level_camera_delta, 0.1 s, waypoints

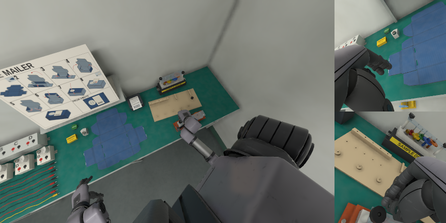R 101 806 251, 0 100 0, -29 0 96, 0, tips 12 49 120, 21 49 123, 5 53 124, -12 43 56, -28 40 51. L -397 723 -166, 0 100 0, 74 0 -67, 96, tips 15 12 123, 26 -105 124, 5 -106 125, -16 -106 122, -40 -102 103. Base. Camera 1729, 0 93 36, 100 0 0

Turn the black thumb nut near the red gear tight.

R500498501500500500500t502489502i501510501m500507500r500497506l501498505 L500500500 B500500500
